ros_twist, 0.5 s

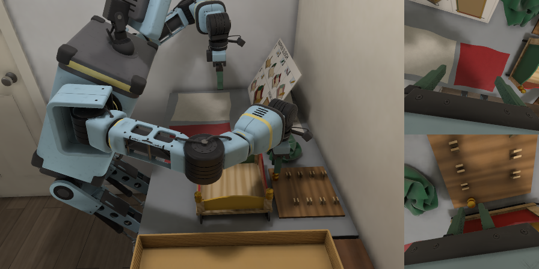R 604 -183 829, -1 -1 -100, -1 -100 1, 31. L 437 130 1010, -1 1 -100, -1 -100 -1, 110. Base. Camera 408 -961 1527, -4 81 -58, 100 0 -7

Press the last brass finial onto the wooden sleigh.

right_twist: {linear: {x: 0.000, y: 0.000, z: -0.022}, angular: {x: 0.00, y: 0.00, z: 0.00}}
right_gripper: {position: 0.031}
left_twist: {linear: {x: 0.000, y: 0.000, z: 0.000}, angular: {x: 0.00, y: 0.00, z: 0.00}}
left_gripper: {position: 0.110}
cmd_vel: {linear: {x: 0.000, y: 0.000}, angular: {z: 0.000}}
